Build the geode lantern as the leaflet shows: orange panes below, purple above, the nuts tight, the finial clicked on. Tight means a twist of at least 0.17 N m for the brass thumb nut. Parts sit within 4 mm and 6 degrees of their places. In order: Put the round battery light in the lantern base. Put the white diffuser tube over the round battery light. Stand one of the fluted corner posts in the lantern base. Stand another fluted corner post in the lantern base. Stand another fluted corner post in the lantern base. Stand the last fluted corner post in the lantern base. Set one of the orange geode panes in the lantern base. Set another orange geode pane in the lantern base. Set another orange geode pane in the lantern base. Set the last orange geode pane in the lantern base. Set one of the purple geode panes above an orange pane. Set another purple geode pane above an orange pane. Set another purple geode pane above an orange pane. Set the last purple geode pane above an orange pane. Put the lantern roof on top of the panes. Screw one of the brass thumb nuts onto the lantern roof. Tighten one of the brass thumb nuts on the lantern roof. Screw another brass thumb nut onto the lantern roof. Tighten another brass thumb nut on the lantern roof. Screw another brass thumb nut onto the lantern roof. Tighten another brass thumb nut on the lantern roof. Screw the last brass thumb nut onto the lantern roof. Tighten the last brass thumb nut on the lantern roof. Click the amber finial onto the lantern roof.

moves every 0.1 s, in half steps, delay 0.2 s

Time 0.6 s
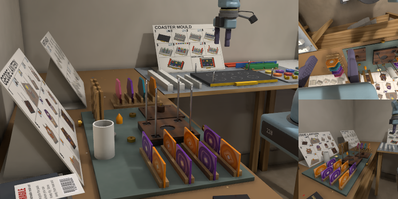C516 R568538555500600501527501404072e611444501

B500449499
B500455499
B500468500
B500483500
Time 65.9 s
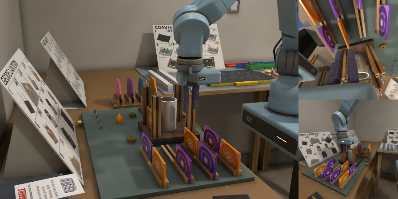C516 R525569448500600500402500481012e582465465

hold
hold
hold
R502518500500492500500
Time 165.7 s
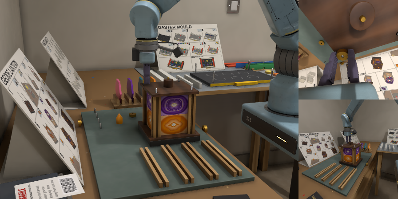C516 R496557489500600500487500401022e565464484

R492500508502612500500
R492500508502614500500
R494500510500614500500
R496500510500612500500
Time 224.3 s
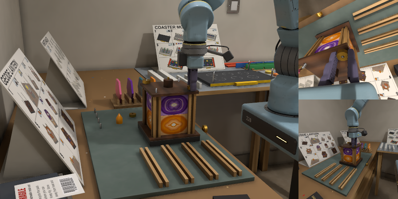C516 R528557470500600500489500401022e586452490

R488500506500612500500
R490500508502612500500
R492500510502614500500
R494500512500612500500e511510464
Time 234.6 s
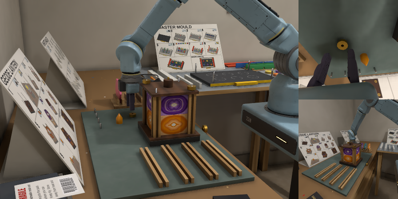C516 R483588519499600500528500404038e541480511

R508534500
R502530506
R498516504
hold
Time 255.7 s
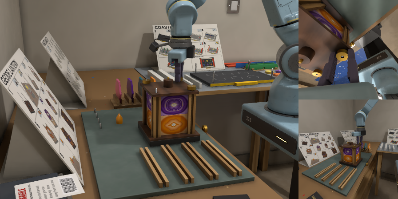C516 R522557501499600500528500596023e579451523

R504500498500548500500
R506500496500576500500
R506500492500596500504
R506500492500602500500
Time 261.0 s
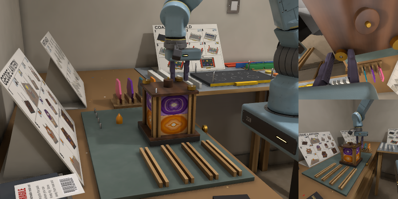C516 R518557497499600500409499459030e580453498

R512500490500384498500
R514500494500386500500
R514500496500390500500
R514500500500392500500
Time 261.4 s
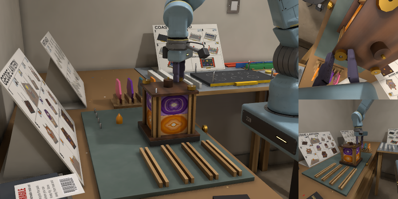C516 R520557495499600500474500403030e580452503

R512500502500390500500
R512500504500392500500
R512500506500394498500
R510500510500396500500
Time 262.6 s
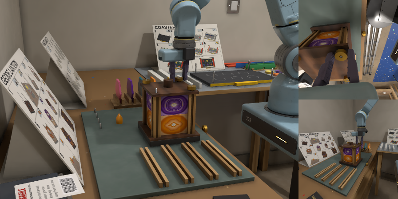C516 R524557500500600501584500554030e581450518

R492500506500414500500
R492500500500436500500
R494500498500462500500
hold
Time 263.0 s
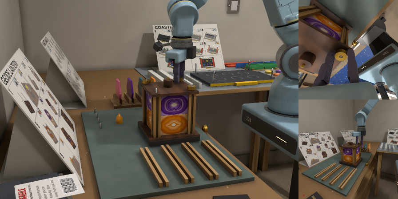C516 R523557501499600501533500594030e579451522

hold
R500500500500500500489
hold
hold
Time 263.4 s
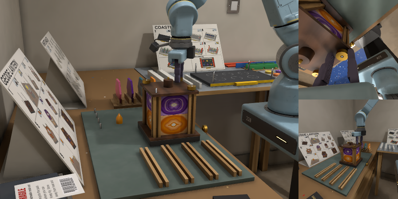C516 R522557501499600501528500596030e579451522

hold
R500500500500500500492
hold
R500500500500504500500
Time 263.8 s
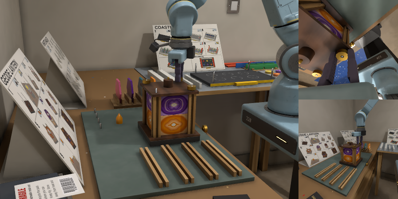C516 R522557501499600501528500596023e579451522

R502500500500528500504
R504500498500558500500
R506500494500584500500
R506500492500600500500
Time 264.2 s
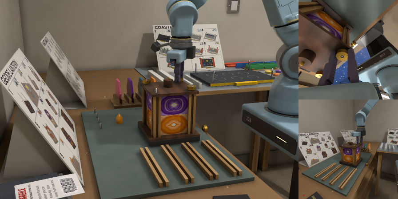C516 R523557501499600501549500587023e579451521

R506500492500606500500
R504500490500604500500
R502500490500602500500
R500500490500602500500
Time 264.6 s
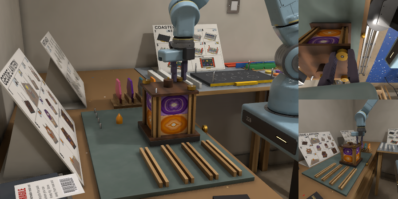C516 R524557499500600500596500529023e581450516

R498500490500604500500
R496500490502604500500
R494500492502606500500
R492500494500606500500
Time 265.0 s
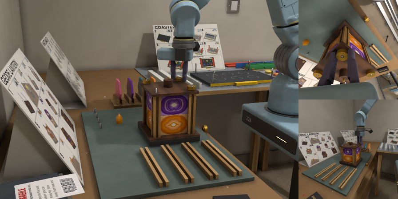C516 R524557497500600500588500452023e581450511

R490500494500608500500
R490500496500608500500
R490500498500608500500
R490500502500608500500
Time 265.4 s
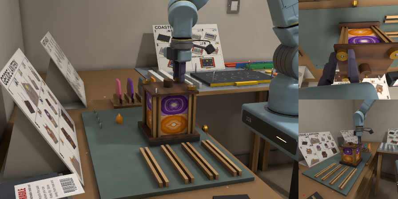C516 R522557495500600500525500403023e581451507

R490500504500610500500
R490500506502612500500
R492500508502612500500
R494500508500614500500
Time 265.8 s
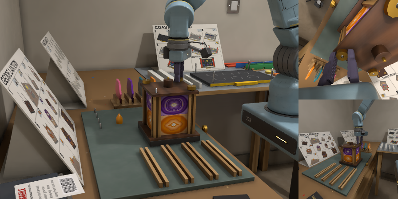C516 R520558496500600500444500417023e580452502

R496500510500612500500
R498500510500612500500
R500500512500612500500
R502500510500614500500
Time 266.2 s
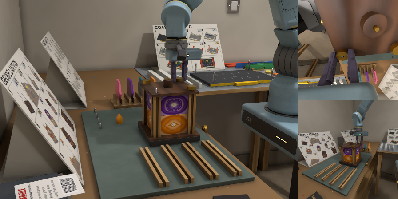C516 R519558498500600500401500488023e580453497

R504500510500612500500
R506500508500612500500
R508500508500612500500
R510500506502612500500e509510454
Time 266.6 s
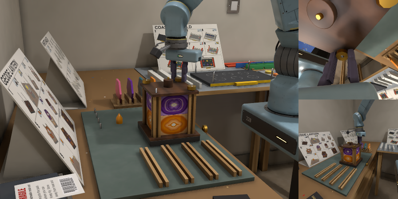C516 R519558500500600500427500568023e581454491

R510500504502606500500
R508500502500586500500
R506500500500562502500
R502500500500530502500
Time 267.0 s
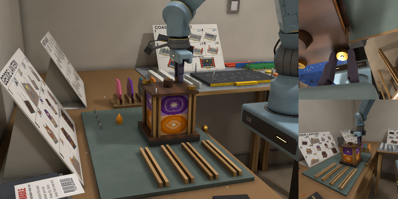C516 R521558501500600500495500600023e582456482

R500500500500508500500
hold
hold
R500500500500500500515
R500500500500500500507
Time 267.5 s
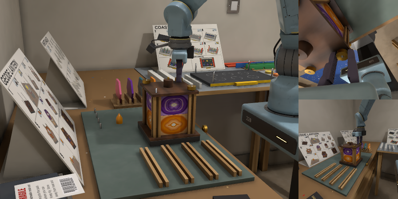C516 R522558501500600500509500600023e583457480

hold
hold
R498500500500494500500
R496500502500468500500
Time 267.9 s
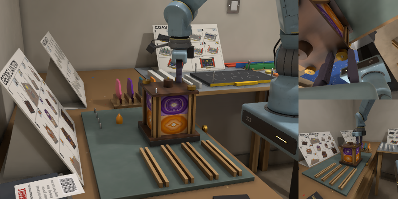C516 R522558501500600500509500600030e583457480

R494500504500442500500
R490500504500420500500
R488500498500406500500
R488500494500402500500
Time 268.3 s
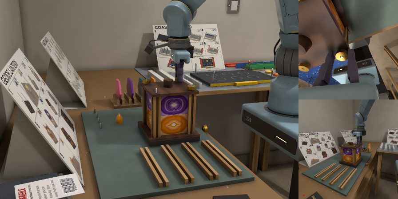C516 R521558502500600500478500597030e581455485

R490498492500402500500
R492500490500402500500
R494500490500406500500
R500500492500426500500
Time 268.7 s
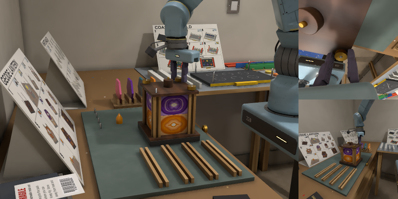C516 R518558500499600500417500556030e580454492

R504500492500448500500
R502500494500472500500
R500500498
hold
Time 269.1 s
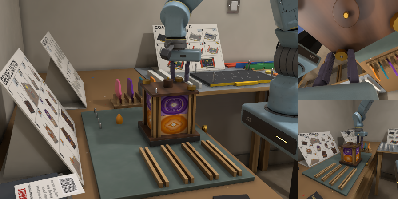C516 R518558498499600500400499508030e580453495

hold
R500500500500500498470
hold
hold
hold
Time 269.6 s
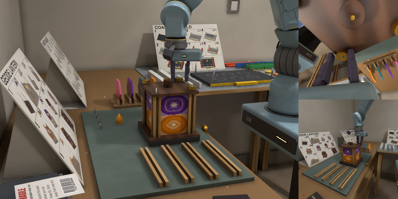C516 R518558498500600500400500507024e580453495

hold
hold
R500500502500504502500
R500500502500518502500
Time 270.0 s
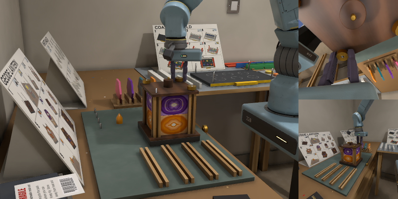C516 R519558498500600500400500507023e580453495

R500500504500530500500
R502500504500536500500
R502500504500536500500
R502500504500536500500
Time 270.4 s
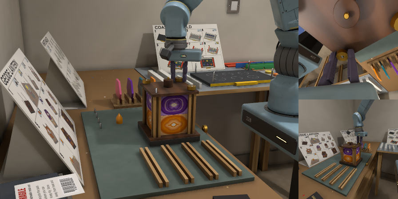C516 R519558499500600500403500523023e580453494

R502500504500536500500
R502500504500534500500
R502500504500536500500
R502500504502536500500
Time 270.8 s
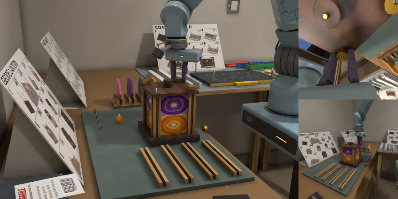C516 R519558500500600500413500549023e580454492

R502500504502536500500
R504500504500536500500
R504500504500536500500
R504500504500536500500
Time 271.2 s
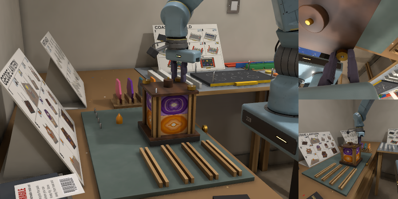C516 R519558500500600500429500570023e581454489

R504500504500532500500
R502500502500520500500
hold
R500500500500500500500
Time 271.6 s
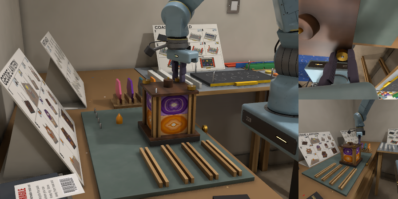C516 R520558501500600500447500585023e581455487

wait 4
R500500500500500500515
hold
hold
hold
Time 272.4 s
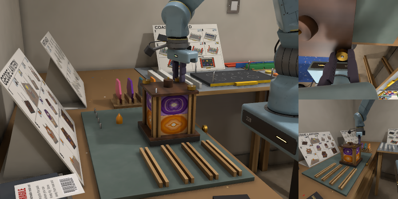C516 R520558501500600500448500585027e581455487

hold
hold
R500478500
R500458500500496500500
R502460500500484500500
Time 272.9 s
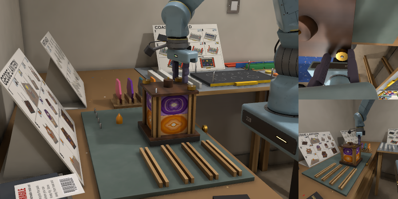C516 R520557501500600500448500585038e582454488

R500476500500466500500
R498488500500444500500
R500492500500426500500
R500496500500418500500
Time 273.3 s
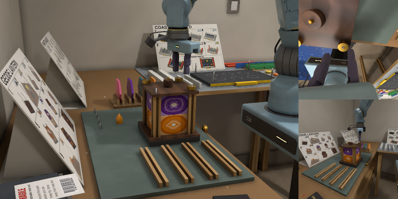C516 R520550501499600500433500574038e586452492

R500496500500416500500
R500496500500416500500
R500494500500420500500
R500496502500434500500
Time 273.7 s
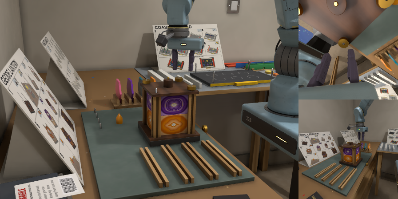C516 R520549501499600500402499521038e586450498

R500498500500454500500
R500500500500476500500
hold
hold
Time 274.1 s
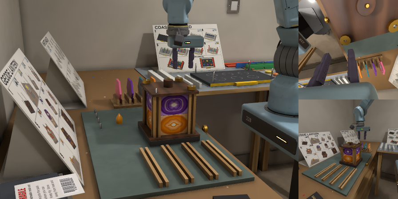C516 R520548501499600500403499477038e586450500

hold
B500507500
B500518500
B500530500
